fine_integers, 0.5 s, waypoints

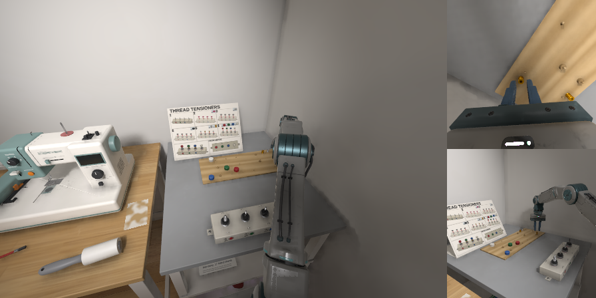R 640 -346 50, 1 1 -100, 78 63 1, 22. Base. Camera 9 128 633, 79 -20 -57, -25 -97 0
63954,-34571,4988,13552,28288,150,2228,0,0,0

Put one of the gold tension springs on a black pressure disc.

63948,-34571,2362,13559,28305,157,2228,18,1,0
